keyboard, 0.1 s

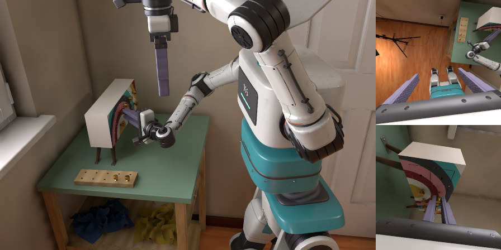R -273 684 1313, -65 0 76, 0 -100 1, 16. L -76 355 860, 0 100 0, -11 0 99, 128. Base. Camera 1630, -2 49 87, 100 4 0

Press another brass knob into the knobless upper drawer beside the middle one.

R> x16
